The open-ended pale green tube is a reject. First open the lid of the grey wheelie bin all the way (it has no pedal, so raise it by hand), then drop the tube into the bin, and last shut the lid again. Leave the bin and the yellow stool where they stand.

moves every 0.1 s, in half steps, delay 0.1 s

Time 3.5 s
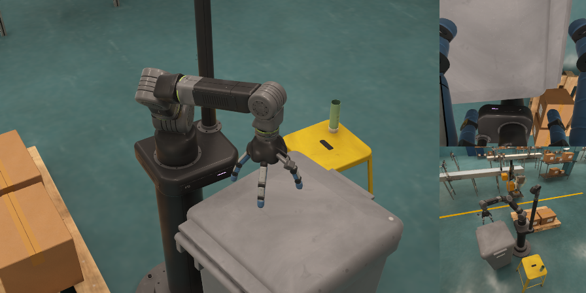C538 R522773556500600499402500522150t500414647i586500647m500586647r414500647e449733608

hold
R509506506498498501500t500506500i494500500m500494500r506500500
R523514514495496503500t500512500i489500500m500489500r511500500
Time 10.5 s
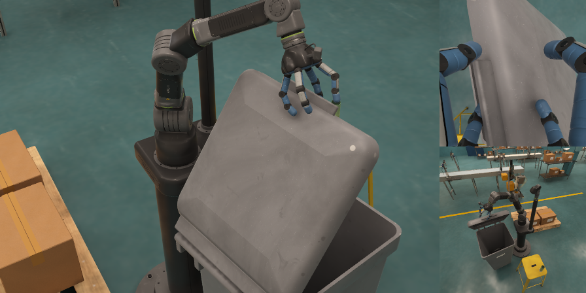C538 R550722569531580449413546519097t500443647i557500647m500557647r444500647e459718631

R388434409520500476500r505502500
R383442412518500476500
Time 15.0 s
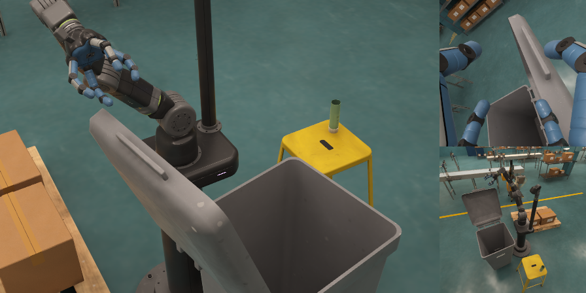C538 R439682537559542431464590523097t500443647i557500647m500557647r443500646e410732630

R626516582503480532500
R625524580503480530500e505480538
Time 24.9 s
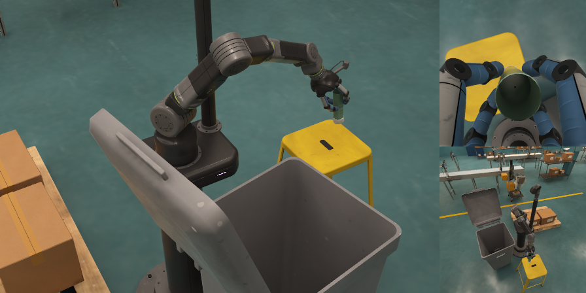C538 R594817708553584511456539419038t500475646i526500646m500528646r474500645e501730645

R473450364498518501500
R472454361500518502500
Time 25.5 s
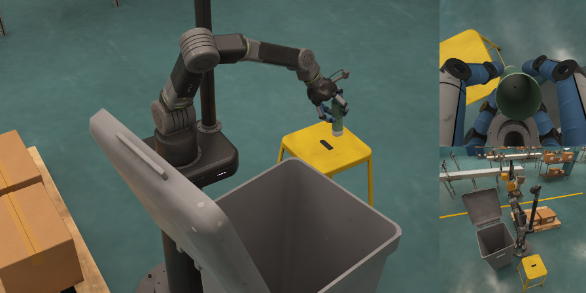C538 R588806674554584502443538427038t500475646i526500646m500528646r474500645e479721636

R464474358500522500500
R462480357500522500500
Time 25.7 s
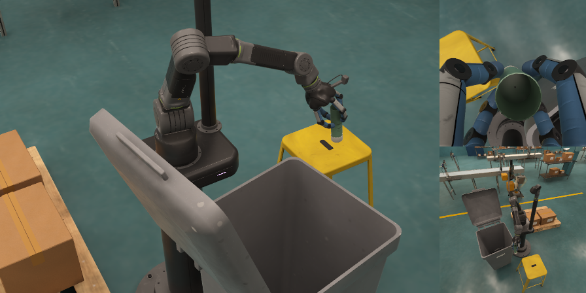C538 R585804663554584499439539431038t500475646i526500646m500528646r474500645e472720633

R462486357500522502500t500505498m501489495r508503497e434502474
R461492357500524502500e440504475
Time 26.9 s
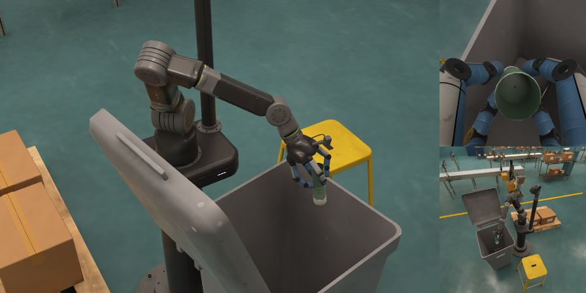C538 R562812596549584478417538460038t500475646i526500646m501528646r474501645e449722623

R447574411498522500500
R457566432500518500500
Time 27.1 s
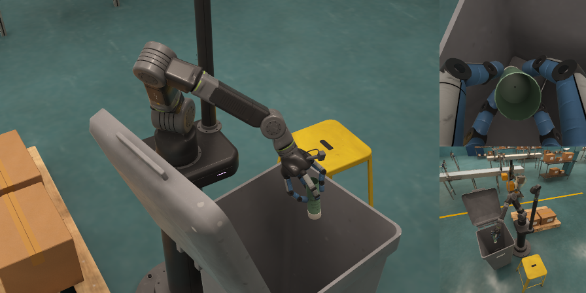C538 R558818588548584474414538466038t500475646i526500646m501528646r474501645e448723622

R467552451500514500500
R478534470
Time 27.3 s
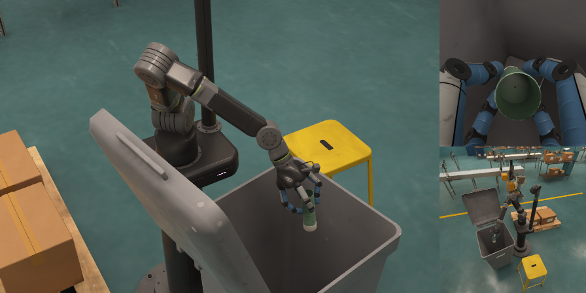C538 R554823582546584472413539471038t500475646i526500646m501528646r474501645e449723622

R489518485
hold
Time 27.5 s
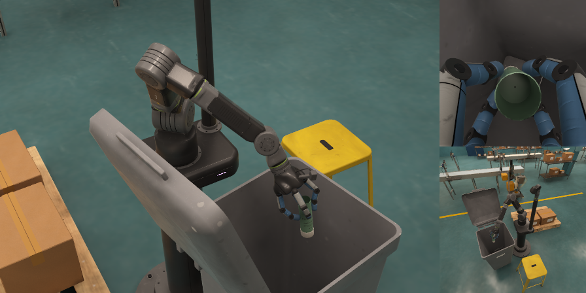C538 R552826579546584471412539473038t500475646i526500646m501528646r474501645e450723621

hold
hold
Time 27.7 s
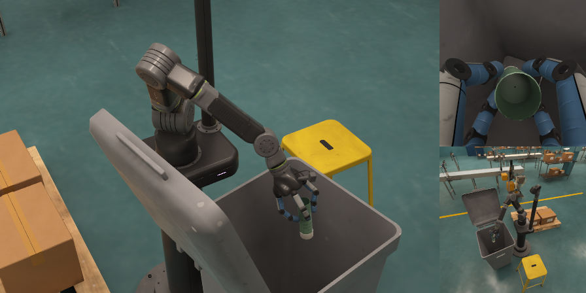C538 R552827579546584471412539473038t500475646i526500646m501528646r474501645e451723621

hold
Rt500503499i495500498m500494498r504501498
R500498500t500501500i499500500m500499500r501500500
Rt500499500i501500500m500501500r499500500
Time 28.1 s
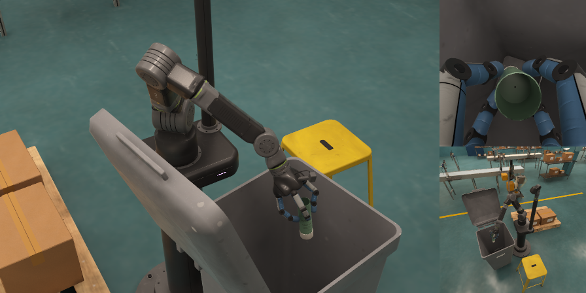C538 R552827579546584471412538473038t500474646i526500646m501529646r474501645e451723621

R500492500t500498500i501500500m500501500r498500500
R497478495500504500500t500497500i502500500m500502500r498500500
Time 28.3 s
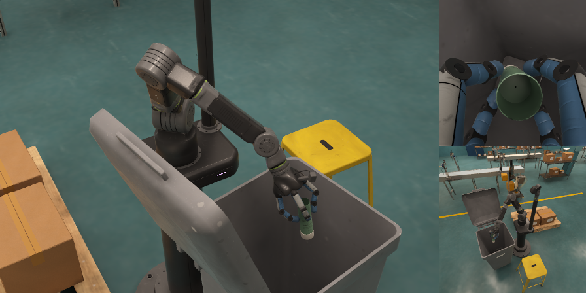C538 R552826579546584471412538473040t500474646i528501647m501530646r473500646e451723621

R496456491500506500500t500497500i503500500m500503500r497500500
R492426484500510498500t500490500i510500500m500509499r491500500
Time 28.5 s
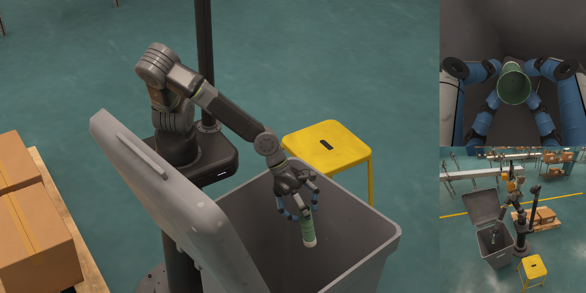C538 R552825579545584470411538474044t500471646i528501646m501531647r472500646e450723621

R487402476501512496500t500485500i514499500m500514500r485500501
R482380471499516494500t500482500i518499500m500518500r481500501
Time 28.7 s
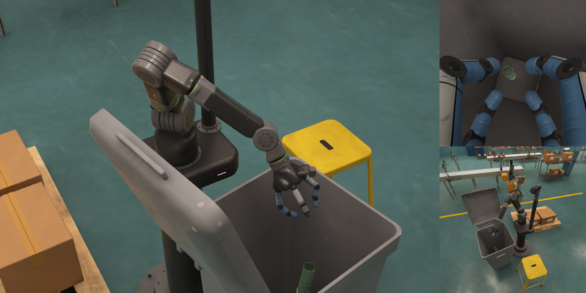C538 R551819577545584469411539476053t500466646i533501646m500535646r468500646e448723623

R479368468499518494500t500482500i520500500m500519500r480500500
R475360467499518494500t500485500i517500500m500515500r484500500
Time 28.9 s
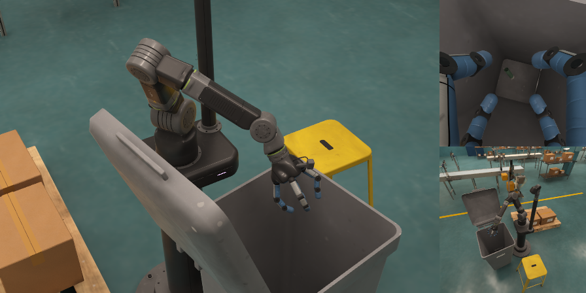C538 R550809575545583467411540480075t500455646i543500647m500546647r456500647e444722625

R469360466500518492500i511500500m500508500
R465360465500520492500e454498528
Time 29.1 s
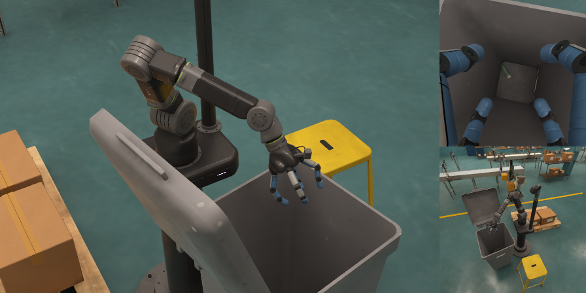C538 R548797572545582464411542485094t500445646i554500647m500555647r447500646e440721628

R461360464498520489500t500499500e459498527
R457362465498520489500e463500526
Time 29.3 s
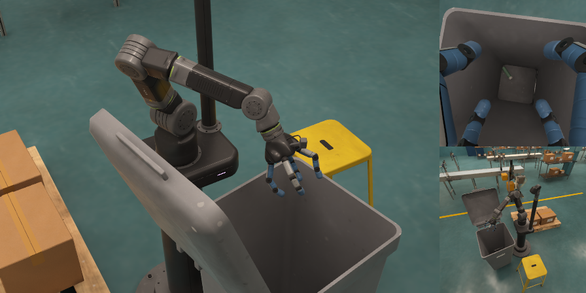C538 R545786569545581462411544490097t500443646i556500647m500556647r444500647e435721630

R453362464498520489500e464502522
R449366465498520489500e467504519
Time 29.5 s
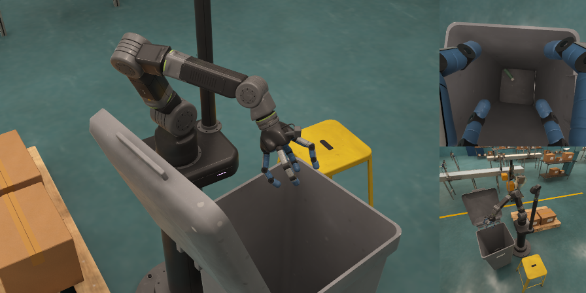C538 R541775566545579459412547494097t500443646i557500647m500556647r444500647e432721632

R444366466499520487500e469504517
R439370465497520487500e469504517
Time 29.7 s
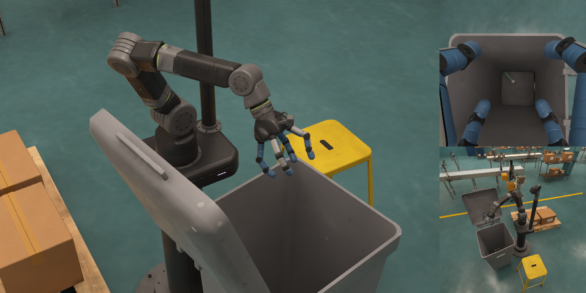C538 R537764563545578456413550499097t500443646i557500647m500556647r444500647e429721634

R434370466497520485500e472504516
R430374465497520485500e474504514
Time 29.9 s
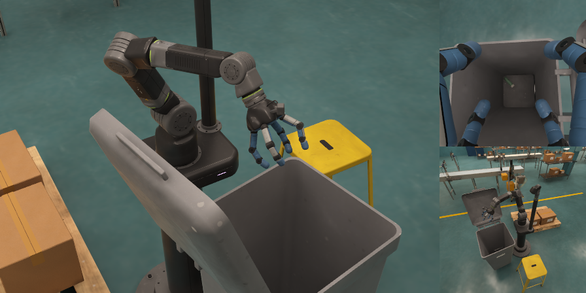C538 R532753560545576453415553504097t500443646i557500647m500556647r444500647e426721635

R426376466497520485500e476504515
R420380464496520483500e478504513
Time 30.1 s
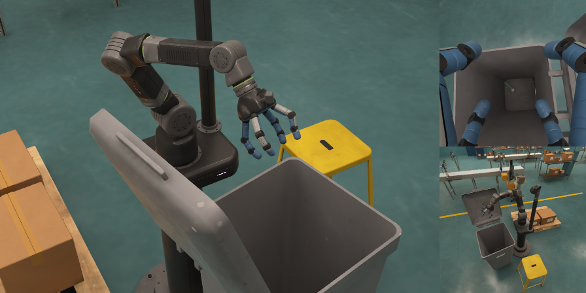C538 R527743557546573450418557508097t500443646i557500647m500556647r444500647e424722636

R416384465496522483500
R410388464496520481500
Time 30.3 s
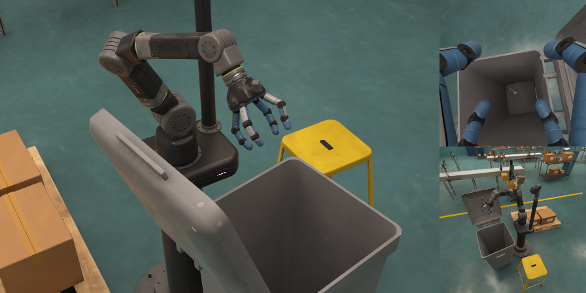C538 R520733555547571447421561512097t500443646i557500647m500556647r444500647e422722637

R408390465496520481500
R400394463495520480500e479506511
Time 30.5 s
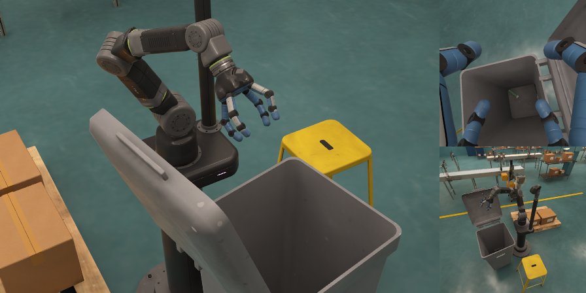C538 R513724552547568443426565516097t500443646i557500647m500556647r444500647e420723638

R397398465495520480500e481506512
R391404465493520478500e479506511
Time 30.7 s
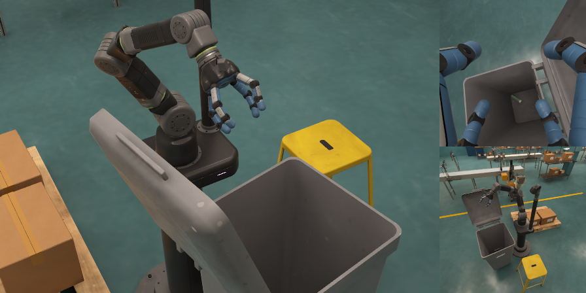C538 R505715549548564440430569519097t500443646i557500647m500556647r444500647e419723638

R389408465493518476500e478510507
R383414466493518476500e476512505
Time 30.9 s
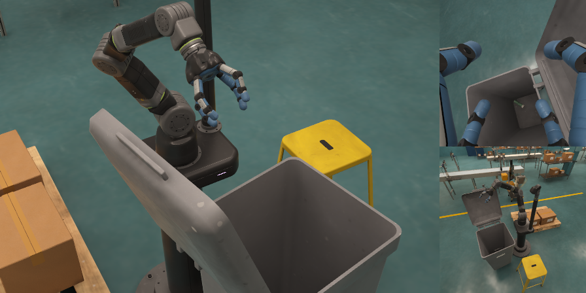C538 R496707546548560436436574521097t500443646i557500647m500556647r444500647e417724639

R381420465493516476500e477514501
R377426464494516474500e474516498
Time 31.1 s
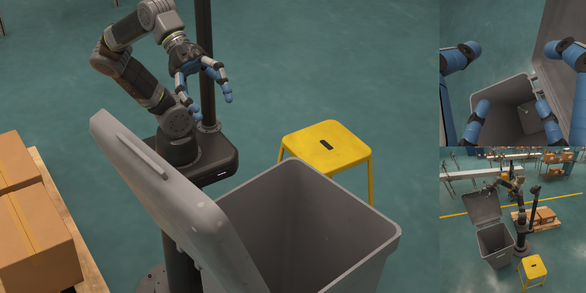C538 R487700543549556433442578523097t500443646i557500647m500556647r444500647e415725640

R373432463494514472500e472518495
R369440462494514472500
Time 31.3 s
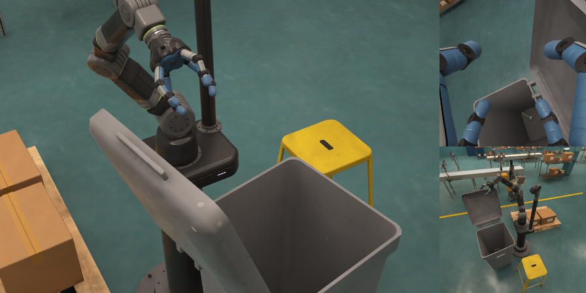C538 R477693540550551430449583524097t500443646i557500647m500556647r444500647e413726640

R365448461493512469500
R363458461493512469500
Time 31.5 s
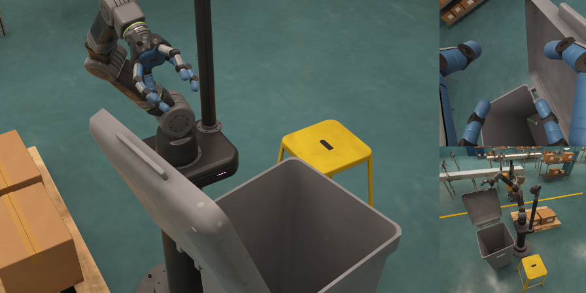C538 R466688537551546427457587524097t500443646i557500647m500556647r444500647e411727639

R360466458493510468500
R360478456496506466500
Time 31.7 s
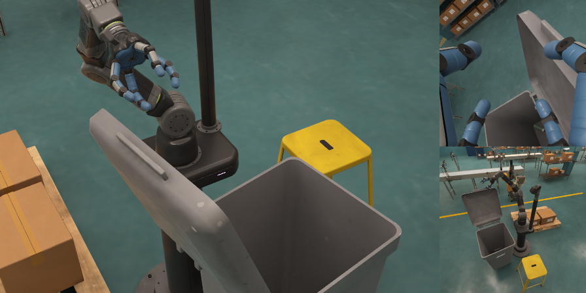C538 R455685534553540425465591524097t500443646i557500647m500556647r444500647e408730638

R361492452496502464500
R374512451498496465500
